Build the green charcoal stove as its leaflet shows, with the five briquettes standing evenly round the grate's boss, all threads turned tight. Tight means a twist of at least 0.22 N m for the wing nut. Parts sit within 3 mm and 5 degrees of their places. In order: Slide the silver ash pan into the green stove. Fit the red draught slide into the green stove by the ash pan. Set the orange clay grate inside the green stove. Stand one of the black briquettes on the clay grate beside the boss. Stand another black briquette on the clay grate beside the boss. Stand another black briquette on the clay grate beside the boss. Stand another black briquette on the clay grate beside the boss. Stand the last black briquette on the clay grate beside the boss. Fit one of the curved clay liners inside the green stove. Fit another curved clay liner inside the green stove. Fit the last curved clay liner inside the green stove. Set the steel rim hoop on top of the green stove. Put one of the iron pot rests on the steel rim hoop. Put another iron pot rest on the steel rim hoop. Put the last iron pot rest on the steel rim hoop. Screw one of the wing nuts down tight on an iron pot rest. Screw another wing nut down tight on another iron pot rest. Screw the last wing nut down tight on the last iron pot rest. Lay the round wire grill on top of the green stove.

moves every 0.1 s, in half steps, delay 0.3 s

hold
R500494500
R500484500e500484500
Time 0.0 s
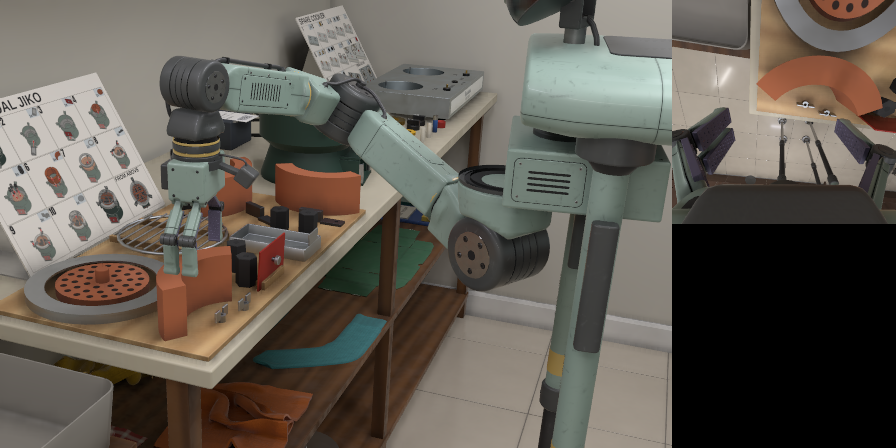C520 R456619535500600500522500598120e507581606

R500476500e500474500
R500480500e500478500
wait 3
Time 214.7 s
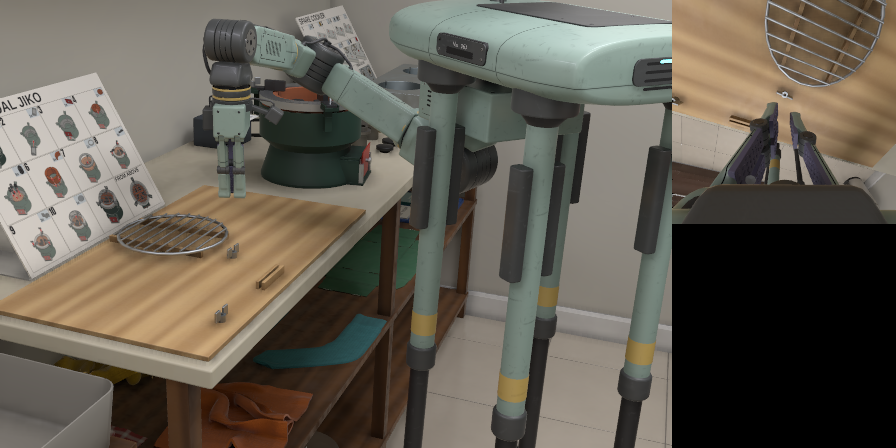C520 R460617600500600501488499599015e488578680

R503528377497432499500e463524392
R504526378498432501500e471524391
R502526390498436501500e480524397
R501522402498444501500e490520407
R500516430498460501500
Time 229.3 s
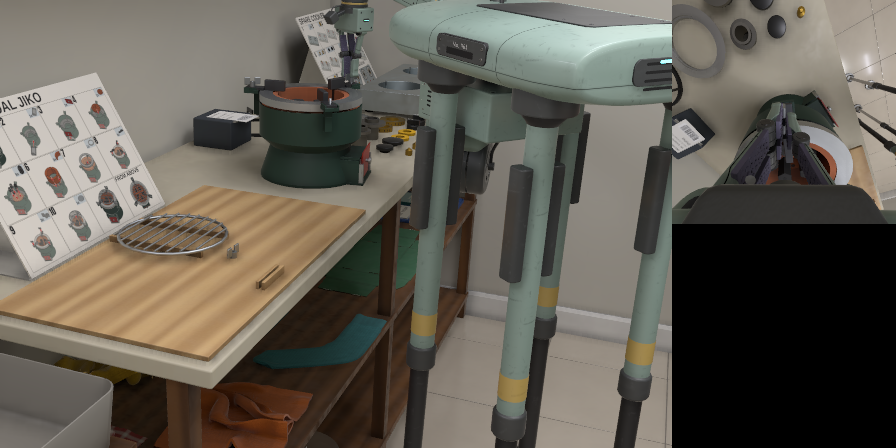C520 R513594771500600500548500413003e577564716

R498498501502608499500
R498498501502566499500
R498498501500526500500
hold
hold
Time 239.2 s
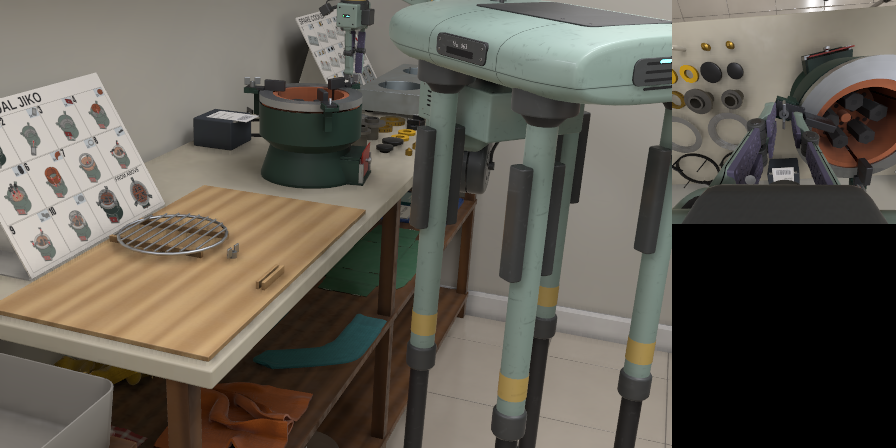C520 R513591771500600500470500405020e576563715

R500500500500386500500e500516510
R500500500500390500500
R500500500500388500500e498514508
R500500500500386500500
R500500500500386500500e497514507
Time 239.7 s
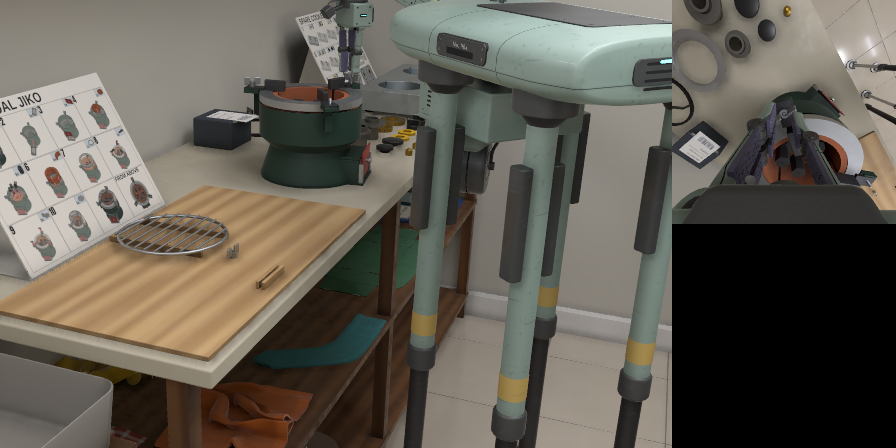C520 R513591771500600500568500427020e576568718

R500502500500390500500e498508504
R500500500500390500500e498502501
R500498500500388500500e500500500
R500500500500388500500e500498500
R500500500500388500500e500500500
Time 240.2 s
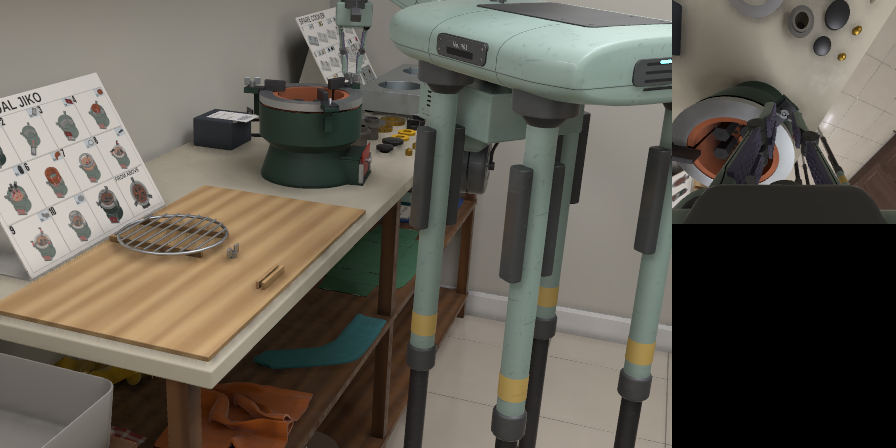C520 R513591771500600500597500525020e575570720

R500500500500390500500e499498498
R500500500500388500500e499498498
R500500500500390500500e500500500
R500500500500388500500e500502500
R500500500500388500500e500502500
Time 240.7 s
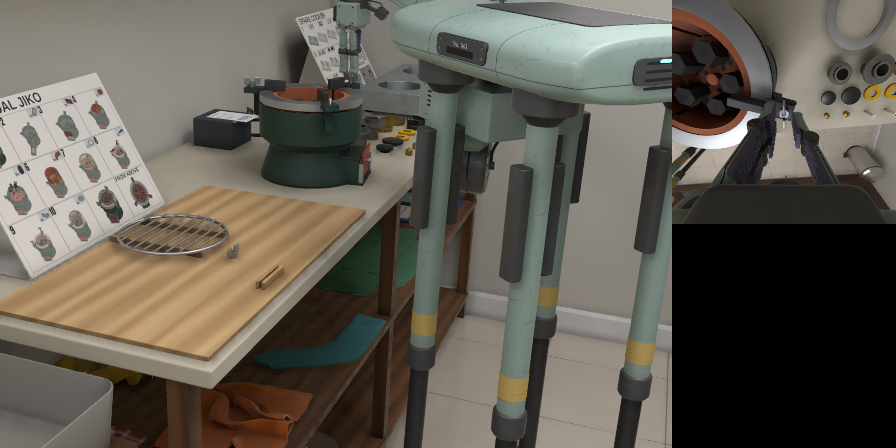C520 R513591771500600499526500597020e575570720

R500500500501386502500e503500501
R500500500501388502500e503500501
R500500500500388500500e500500500
R500500500500386500500e497498499
R500500500500388500500e500498500
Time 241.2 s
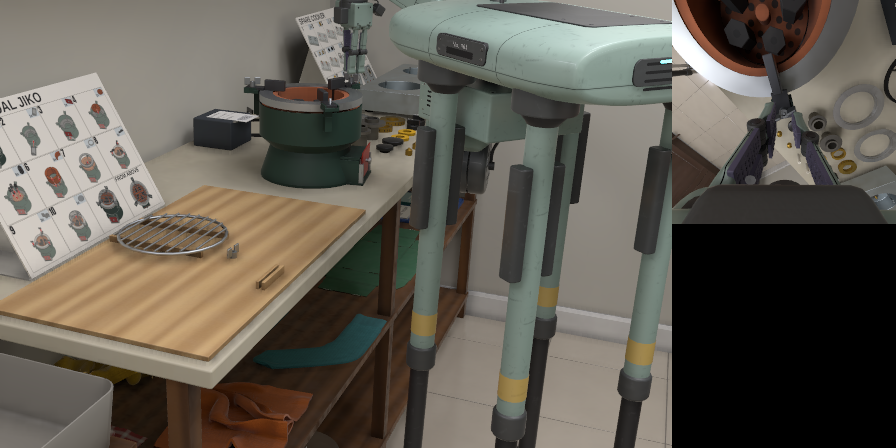C520 R513591771500600500428500570020e576570720

R500500500500388500500e500500500
R500500500500390500500e500500500
R500500500500386500500e500500500
R500504500500414500500
R500514500500458500500
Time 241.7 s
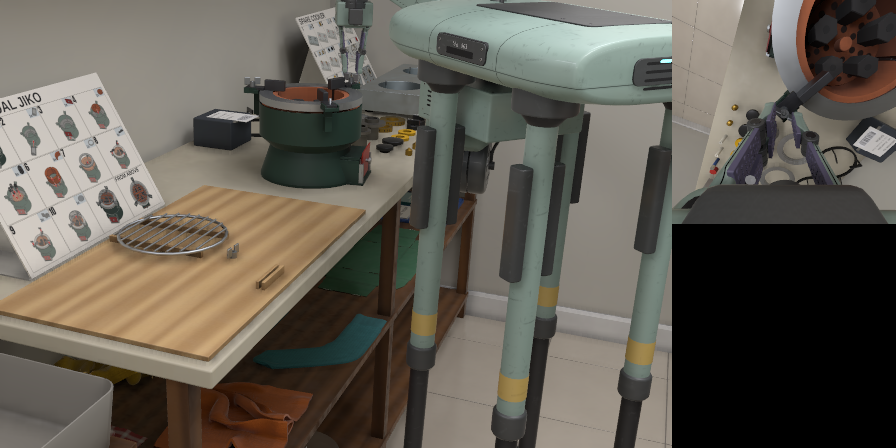C520 R513591771500600500405500470020e575570720

R500518500
R500510500500500500500
hold
hold
R500500500500548500480e503488493
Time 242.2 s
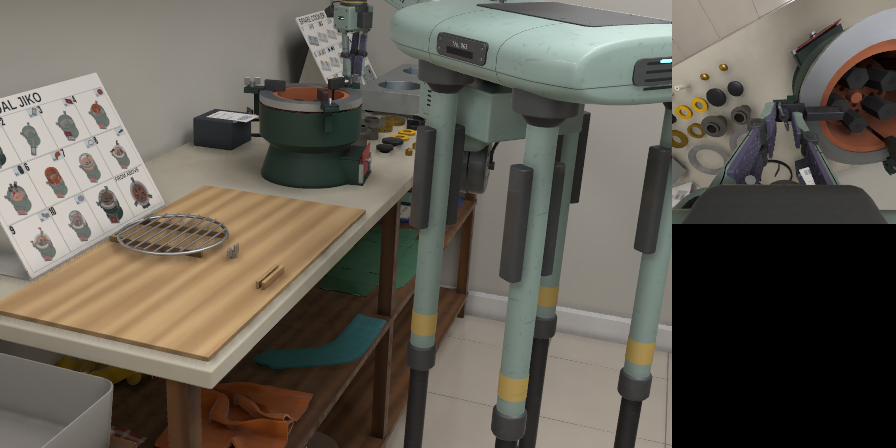C520 R513594771500600500431500428020e576572721

R500500500500594500500
R500500500500612500500e504482488
R497500499500614500500
R498498501500612500500e501480487
R500498500500612500500
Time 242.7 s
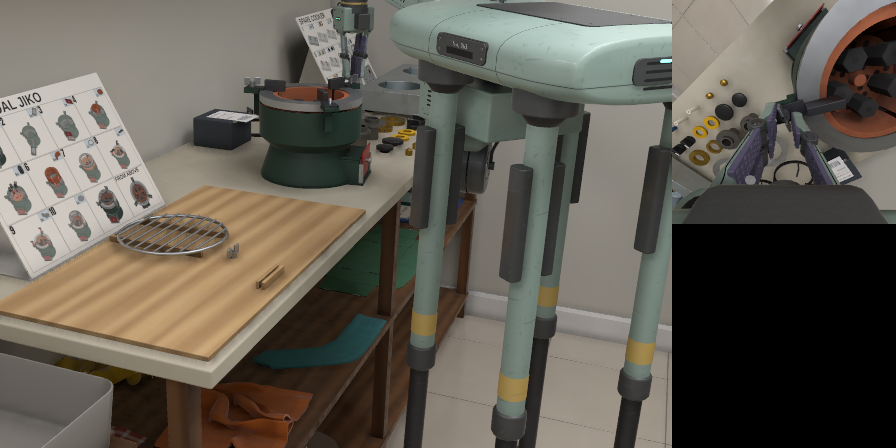C520 R513594771500600500406500466014e577570719

R500498500502612499500e501480487
R500498500500612500500
R500498500500614500500
R500498500500614500500
R500498500500612500500e500500500
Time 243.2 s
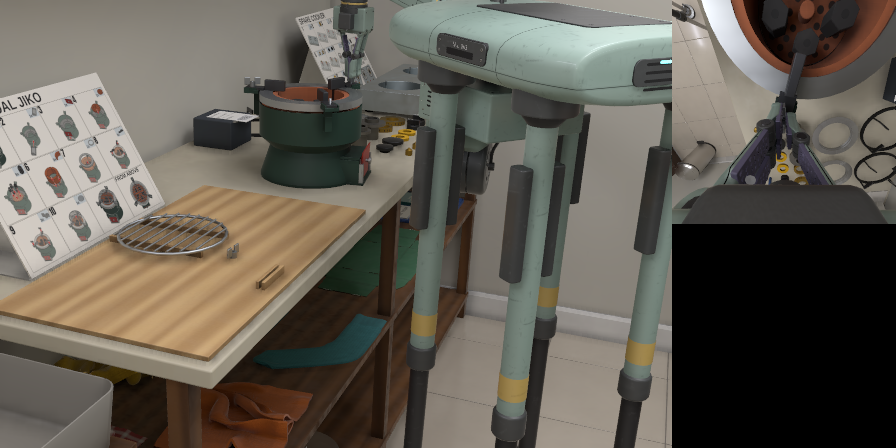C520 R513594771500600500424500565003e577565716

R500498500500614500500e499506506
R500498500500614500500
R500498500500614500500e498500501
R500498500500612500500
R500498500500612500500
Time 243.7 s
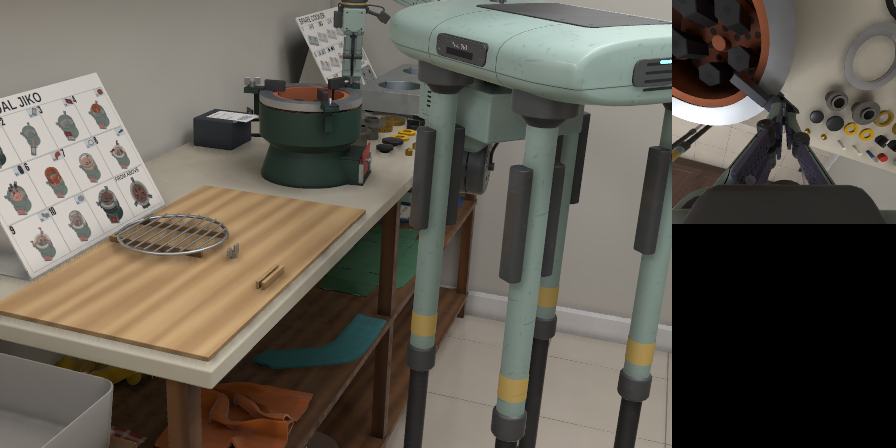C520 R513594771500600500521500598003e578565716

R500498500499614498500e496500501
R500498500499612498500
R500498500500612500500e498504504
R500498500500612500500
R500498500500614500500
